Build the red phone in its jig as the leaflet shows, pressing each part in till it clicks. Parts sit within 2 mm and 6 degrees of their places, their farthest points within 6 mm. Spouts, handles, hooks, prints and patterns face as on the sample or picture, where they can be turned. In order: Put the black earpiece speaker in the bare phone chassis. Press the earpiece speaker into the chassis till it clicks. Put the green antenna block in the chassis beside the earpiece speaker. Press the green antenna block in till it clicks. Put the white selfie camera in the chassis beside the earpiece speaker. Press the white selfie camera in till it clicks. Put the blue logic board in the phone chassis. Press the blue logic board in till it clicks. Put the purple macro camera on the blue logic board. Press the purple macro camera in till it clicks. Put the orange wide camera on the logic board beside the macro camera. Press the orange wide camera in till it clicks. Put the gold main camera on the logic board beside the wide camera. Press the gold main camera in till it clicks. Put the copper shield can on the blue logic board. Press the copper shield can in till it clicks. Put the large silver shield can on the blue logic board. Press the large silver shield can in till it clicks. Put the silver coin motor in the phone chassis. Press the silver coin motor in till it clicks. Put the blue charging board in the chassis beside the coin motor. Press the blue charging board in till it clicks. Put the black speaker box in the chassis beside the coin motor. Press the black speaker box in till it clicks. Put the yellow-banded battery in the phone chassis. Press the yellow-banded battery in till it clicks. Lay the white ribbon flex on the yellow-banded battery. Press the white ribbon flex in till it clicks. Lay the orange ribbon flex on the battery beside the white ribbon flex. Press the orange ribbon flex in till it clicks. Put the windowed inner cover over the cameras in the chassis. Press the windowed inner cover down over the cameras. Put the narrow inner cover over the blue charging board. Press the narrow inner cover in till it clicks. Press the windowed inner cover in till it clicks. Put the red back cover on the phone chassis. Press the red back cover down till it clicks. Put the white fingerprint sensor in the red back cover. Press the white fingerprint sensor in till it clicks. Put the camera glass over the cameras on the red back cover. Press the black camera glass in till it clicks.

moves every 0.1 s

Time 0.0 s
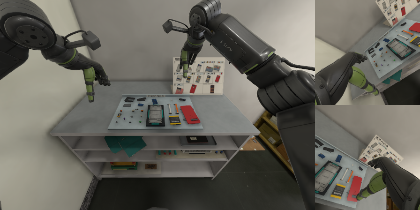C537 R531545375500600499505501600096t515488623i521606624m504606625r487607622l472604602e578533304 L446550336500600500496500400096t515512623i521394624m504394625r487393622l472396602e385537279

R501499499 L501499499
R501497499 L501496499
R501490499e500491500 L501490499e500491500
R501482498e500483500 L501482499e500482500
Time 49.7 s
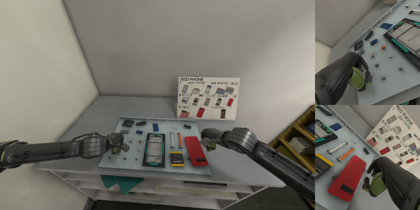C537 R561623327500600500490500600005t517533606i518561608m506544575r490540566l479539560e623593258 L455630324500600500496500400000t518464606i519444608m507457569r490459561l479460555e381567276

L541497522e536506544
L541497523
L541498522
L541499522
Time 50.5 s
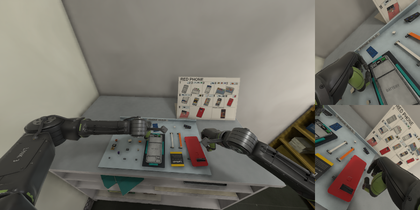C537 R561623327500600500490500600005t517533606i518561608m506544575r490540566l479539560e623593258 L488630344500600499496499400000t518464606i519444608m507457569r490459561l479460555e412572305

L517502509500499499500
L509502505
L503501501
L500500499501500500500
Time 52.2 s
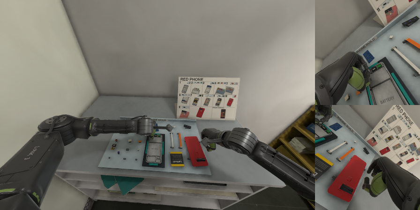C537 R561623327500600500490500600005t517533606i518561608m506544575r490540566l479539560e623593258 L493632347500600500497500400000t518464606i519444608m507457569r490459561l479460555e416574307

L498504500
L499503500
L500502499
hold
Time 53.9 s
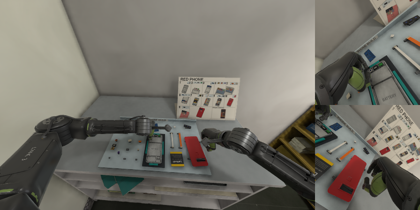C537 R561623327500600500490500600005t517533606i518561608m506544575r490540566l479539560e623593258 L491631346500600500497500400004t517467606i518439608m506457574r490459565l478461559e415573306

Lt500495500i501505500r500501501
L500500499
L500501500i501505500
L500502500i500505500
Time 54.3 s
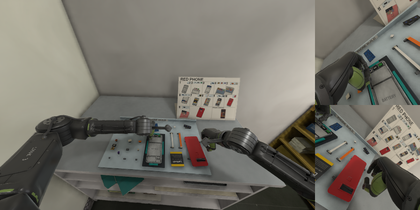C537 R561623327500600500490500600005t517533606i518561608m506544575r490540566l479539560e623593258 L491632346500600500497500400000t518462606i519444608m506456574r490460566l478461559e415574306

L501502500i500505499
L501502501t500499500i500505499
L501502501t500497500
Lt500496500
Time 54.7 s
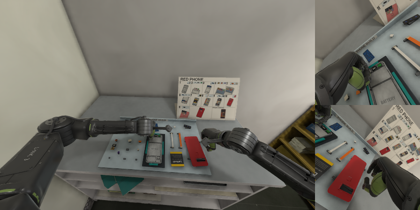C537 R561623327500600500490500600005t517533606i518561608m506544575r490540566l479539560e623593258 L492633347500600500497500400000t517461606i519448608m506456574r490460566l478461559e416574306

L499500499t500496500i500501500
L499502499t500499499i500502499
L499504499t501498498i501504498m500500497r500500498l501500498
L499506499r500500497
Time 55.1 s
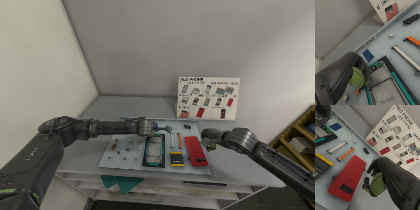C537 R561623327500600500490500600005t517533606i518561608m506544575r490540566l479539560e623593258 L492634347500600500497500400000t517460606i519449607m506456573r490460565l479461558e416575306

L499510499t501493496i501508496m500500497l501500497e502502500
L499514499t502487493i502512493m500500497r500500497
L499517498t502485492i501514492m500500497r500500497l500500498
L498518498i500511494m500500497l500500498
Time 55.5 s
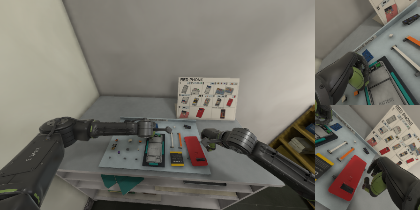C537 R561623328500600500490500600005t517533606i518561608m506544575r490540566l479539560e623593259 L493635348501600502497502400000t516460604i520450605m506456569r490460561l479461555e416576307

L497519498i502512493m500500497r500500497l500499498
L496520498m500500497l501499498
Lm500500497r500499497l500499498
Lm500500497l500499498
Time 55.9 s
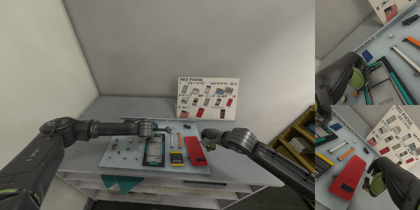C537 R561623328500600500490500600005t517533606i518561608m506544575r490540566l479539560e623593259 L493636349502600502497502400000t515460603i520450605m506456565r490460558l479459553e416576307

hold
Lm500499498r499499499l500499499
L496522498l500499499
L496523499r500499499
L496524498r500499499
Li502512494
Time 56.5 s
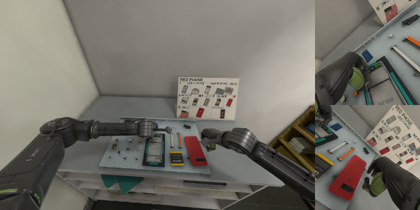C537 R561623328500600501490499600005t517533606i518561608m506544575r490540566l479539560e623593260 L493636349502600502497502400000t515460603i520450604m506455563r490458556l478458551e416576308

L496523498497499502500t502500503i499499503m500501511r500502510l501503508
Lt502500504r500502510
hold
L496521498
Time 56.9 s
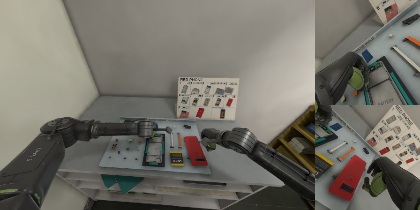C537 R561623328500600500490500600005t517533606i518561608m506544575r490540566l479539560e623593259 L493636349501600502497502400000t515461602i520450604m506456573r490460566l479461559e416576308

L496509498l500500501
L496498498t502508504i498488504
L496495499t502511505i498486503
L498494499t501511504i498487502
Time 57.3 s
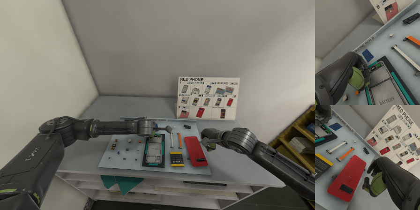C537 R561623327500600500490500600005t517533606i518561608m506544575r490540566l479539560e623593258 L492635347500600499498499400003t517466606i518441607m506456574r490460566l479461560e416575306

L499491498t501506500
L499489498501499500500i500498500
L499492499500495499500t500500499e504494503
L500496500500490499500i500501500
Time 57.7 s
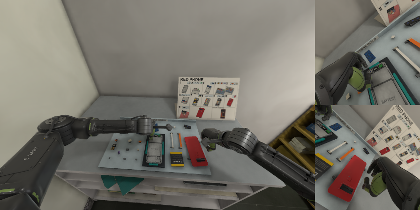C537 R561623327500600500490500600005t517533606i518561608m506544575r490540566l479539560e623593258 L492631347500600500501500400011t518471606i518435608m506456574r490460566l479461560e416573307

L501498502500486499500
L501498503500483498500
L501498504500482498500
L502498504501482499500
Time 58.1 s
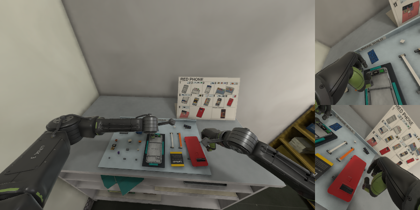C537 R561623327500600500490500600005t517533606i518561608m506544575r490540566l479539560e623593258 L493631348503600500525499403011t517471607i518436608m506456574r490460566l479461560e422575308

L502499505501481499500
L502499505501481499500
L502499505501482499500
L502499505501482498500e518503503
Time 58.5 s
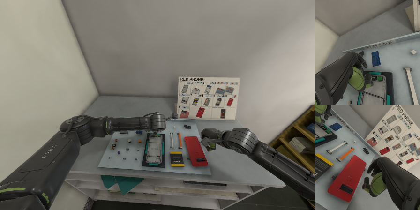C537 R561623327500600500490500600005t517533606i518561608m506544575r490540566l479539560e623593258 L494630351504600502551500414010t517471607i518436608m506456574r490460566l479461560e429577310

L502499505501482498500e518502503
L502499505501482499500e519503502
L502500505501482499500e519502502
L502500505501482499500e519497503
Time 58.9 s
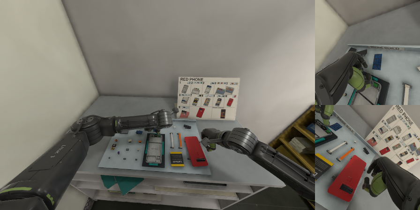C537 R561623327500600500490500600005t517533606i518561608m506544575r490540566l479539560e623593258 L495631354505600505572500431010t517471607i518436608m506456574r490460566l479461560e437578311

L502500505501482499500e519494503
L502499505501482499500e520492503
L502500505502482499500e520492503
L502501505502482499500e520497501
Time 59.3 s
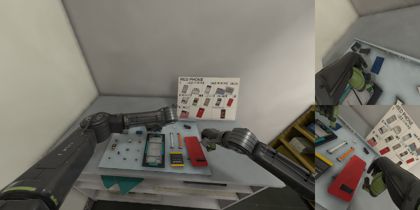C537 R561623327500600500490500600005t517533606i518561608m506544575r490540566l479539560e623593258 L496631357505600508588500453010t517471607i518436608m506456574r490460566l479461560e445575313

L502501505501482499500e521502499
L502501505501482499500t499506500i499494500e521503498
L502502505502482500500t499508500i499492500
L502502505502482500500
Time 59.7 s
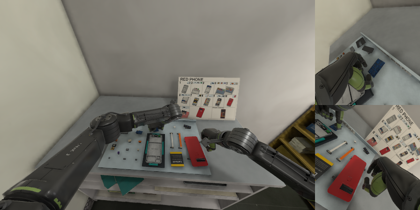C537 R561623327500600500490500600005t517533606i518561608m506544575r490540566l479539560e623593258 L497632360502599512598500479017t517475607i517431608m506456574r490460566l479461560e454576312

L502502504502482500500e523498497
L501502502502482500500e523494498
L501501501502483500500
L500502500501486499500
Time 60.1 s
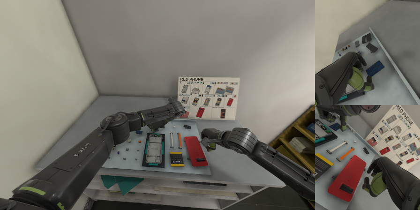C537 R561623327500600500490500600005t517533606i518561608m506544575r490540566l479539560e623593258 L498633361499599514600501506022t517479607i517428608m506456574r490460566l479461560e464575311

L499502499501490499500
L499500499501493500500
hold
hold
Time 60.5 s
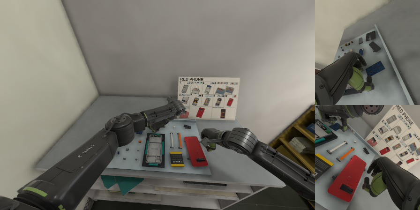C537 R561623327500600500490500600005t517533606i518561608m506544575r490540566l479539560e623593258 L498634361497599515598500517022t517479607i517428608m506456574r490460566l479461560e467576310

hold
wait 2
L497502502
L496506504
L496508505
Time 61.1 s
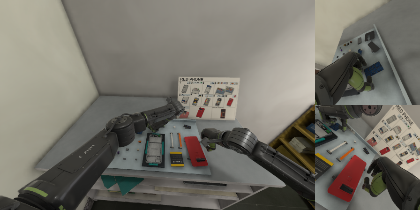C537 R561623327500600500490500600005t517533606i518561608m506544575r490540566l479539560e623593258 L497636363497599515599500517022t517479607i517428608m506456574r490460566l479461560e468576310

L496507504501499500500
L497506502
L498505500
L499504499
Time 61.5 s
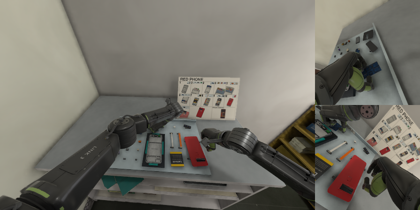C537 R561623327500600500490500600005t517533606i518561608m506544575r490540566l479539560e623593258 L496639364497599516598500518022t517479607i517428608m506456574r490460566l479461560e469577309

L499503499
hold
Li500499500
Lt501495500i501505500
hold
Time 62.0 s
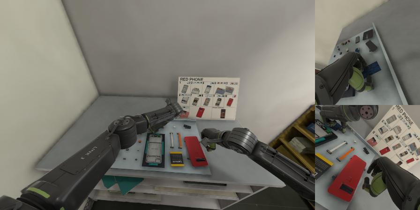C537 R561623327500600500490500600005t517533606i518561608m506544575r490540566l479539560e623593258 L496639364497599516598500518022t517479606i517428608m506456574r490460566l479461560e470578309

hold
Li500505500
Lt500500499i500502499r500500499
Lt500499499i500503499m500500498r500500497l500500498
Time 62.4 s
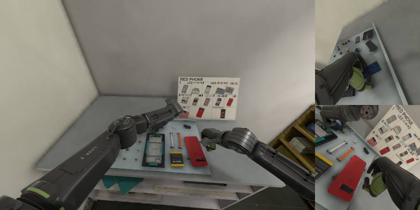C537 R561623327500600500490500600005t517533606i518561608m506544575r490540566l479539560e623593258 L496639364497599516598500518019t517477607i517432608m506456574r490460566l479461560e469578309

Lm500500497
Lt500497499m500500497r500500497l501500497
Lm500500497r500499498
hold
Li501504499m500500498r500499498l500499499
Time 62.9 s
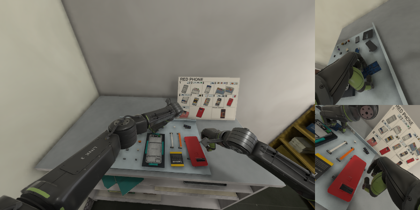C537 R561623327500600500490500600005t517533606i518561608m506544575r490540566l479539560e623593258 L496639364497599516598500518018t517477606i517431608m506456569r490459562l479461556e469578309

hold
L498499499
L498497499
L498494499
L499492499500501500500
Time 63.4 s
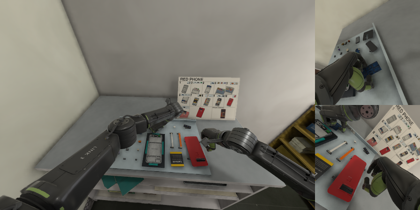C537 R561623327500600500490500600005t517533606i518561608m506544575r490540566l479539560e623593258 L496638364497599516598500518018t517476606i517431608m506456569r490459561l479460556e469577309

L499492498500505500500
L499494498500510500500
L498494497500515500500
L498493496500518500500e476495506
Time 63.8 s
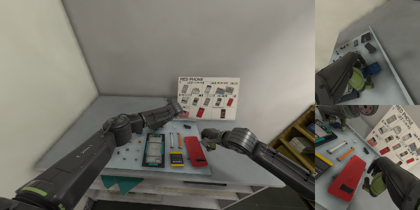C537 R561623327500600500490500600005t517533606i518561608m506544575r490540566l479539560e623593258 L496636364499599516600500504018t517476606i517431608m506456569r490459561l479460556e463577311

L497492494500519500500e474493506
L497492492500519500500
L498494490500519500500
L498495490500518500500
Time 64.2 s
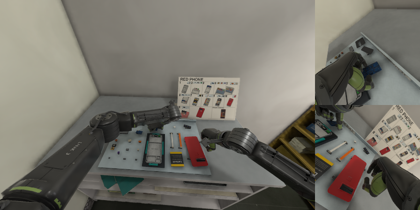C537 R561623327500600500490500600005t517533606i518561608m506544575r490540566l479539560e623593258 L496633361504599516597500475018t517476606i517431608m506456569r490459561l479460556e452575313

L498495490500518500500
L498496490500519500500
L498496489500519500500
L497497489500518500500e480491501
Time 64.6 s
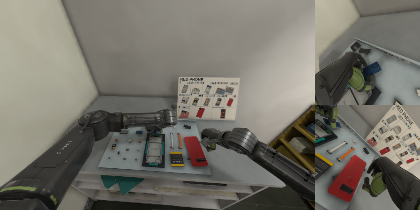C537 R561623327500600500490500600005t517533606i518561608m506544575r490540566l479539560e623593258 L496632356508599514586501449018t517476606i517431608m506456569r490459561l479460556e442573313

L497497490500518500500e479491500
L498497490499519500500
L498498489499519500500
L498498489500519500500
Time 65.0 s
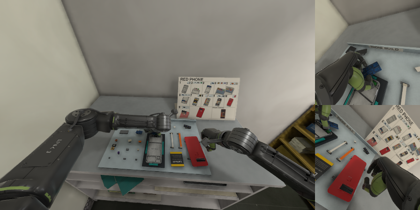C537 R561623327500600500490500600005t517533606i518561608m506544575r490540566l479539560e623593258 L495631352511599511568500427018t517476606i517431608m506456569r490459561l479460556e433570313

L498498489500518500500
L498498490500518499500
L498499490500519499500e480493496
L498499490500519500500e481492496
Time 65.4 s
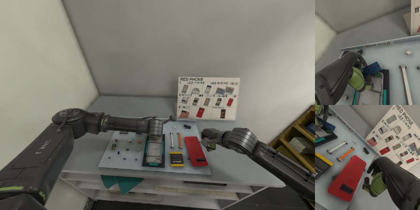C537 R561623327500600500490500600005t517533606i518561608m506544575r490540566l479539560e623593258 L495631347514599507545500411018t517476606i517431608m506456569r490459561l479460556e425568311

L498499489500519500500e482495495
L498499490500519500500e481496494
L498500491500518500500e482496494
L498500492500518500500e483495494
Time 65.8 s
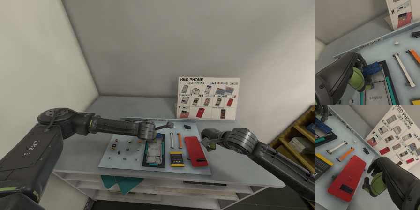C537 R561623327500600500490500600005t517533606i518561608m506544575r490540566l479539560e623593258 L495631343515599503518500402018t517476606i517431608m506456569r490459561l479460556e417566308

L498500493500517500500e485497494
L499500496500515499500e488495495
L499500497500511499500e491497496
L499499499500507500500
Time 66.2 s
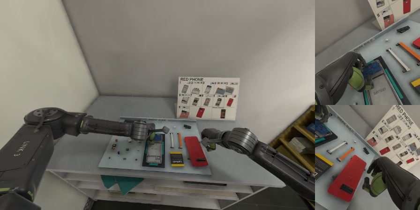C537 R561623327500600500490500600005t517533606i518561608m506544575r490540566l479539560e623593258 L495632341516599499496500400018t517476606i517431608m506456569r490459561l479460556e412564306

hold
hold
hold
hold
hold
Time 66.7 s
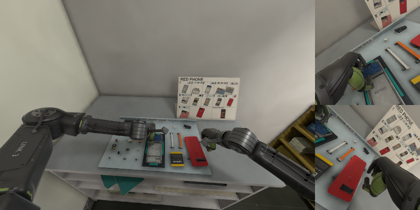C537 R561623327500600500490500600005t517533606i518561608m506544575r490540566l479539560e623593258 L495632341515599499493500400018t517476606i517431608m506456569r490459561l479460556e411564306

L499502497
L500504496500499499500
L500505497
L500504498
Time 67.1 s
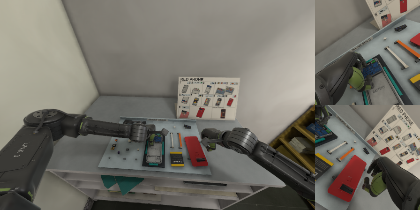C537 R561623327500600500490500600005t517533606i518561608m506544575r490540566l479539560e623593258 L495633340516599499494500400018t517476606i517431608m506456569r490459561l479460556e411566306

L499503499
hold
L499500499t499499500l500500499
Li500503499
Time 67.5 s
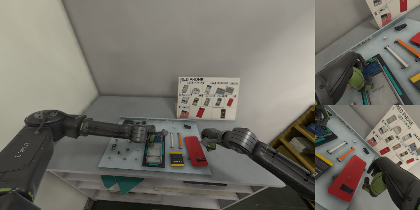C537 R561623327500600500490500600005t517533606i518561608m506544575r490540566l479539560e623593258 L495634340516599499494500400018t517476607i517431608m506456569r490459561l479460555e411566306

Lt500499500i500501500l501500500
Lt500501499i500499500l500500501
Lt500503499i500496500
Lt500504500
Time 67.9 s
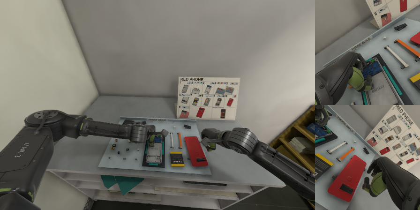C537 R561623327500600500490500600005t517533606i518561608m506544575r490540566l479539560e623593258 L495634340516599499494500400021t517478606i517429608m506456569r490459561l478460556e411566306

Lt500502500
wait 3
L500498500i500499500
L500497500
L499497499m500500501r500500501
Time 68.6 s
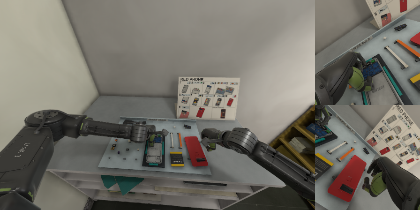C537 R561623327500600500490500600005t517533606i518561608m506544575r490540566l479539560e623593258 L495634340516599499494500400023t517480606i517427608m506456569r490459561l478460556e412566306

Lm500500503r500500502l500500502
Li499500500m500500504l501501503
Lm500500504r500500502
L500499499501501501500t500495500i500505500m500500503r500501504l500501502
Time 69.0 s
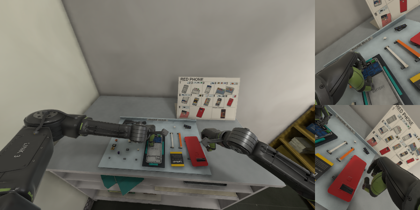C537 R561623327500600500490500600005t517533606i518561608m506544575r490540566l479539560e623593258 L495634340516599499494500400023t517480606i517427608m506456572r490459563l479461558e411566306

L501499499502507502500l500500501
L502499499502514504500i501505500l500500501
L502499500502517505500t500498500i501505500e500490501
L502499500503517505500i500505500
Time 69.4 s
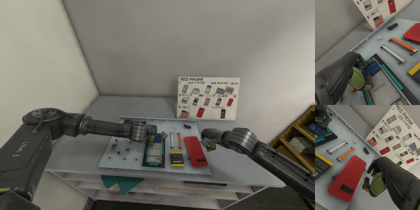C537 R561623327500600500490500600005t517533606i518561608m506544575r490540566l479539560e623593258 L496634340510599499477502403016t517475606i517433608m506456574r490460566l479461560e411564306

L503499499502517505500t500498500i500504500
L503500499501517505500t500497500
L503499499501517505500t500496500
L502499499501516504500t500499500i500502499e504489502
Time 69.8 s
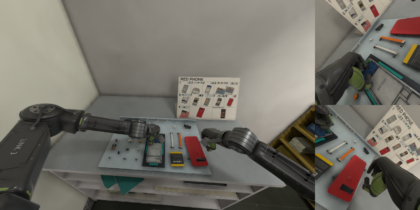C537 R561623327500600500490500600005t517533606i518561608m506544575r490540566l479539560e623593258 L497634340502600500453501412011t517472606i518436608m506456574r490460566l479461560e412560306

L501500499501510502500t501495498i501507497m500500498r500500498l500500498
Lt501499499i501503499m500501500r500500499l500500499
L499502499500500500500t501499500i500498500m500500501r499500500l501500500
L499504499t500501501r500500501l500500501
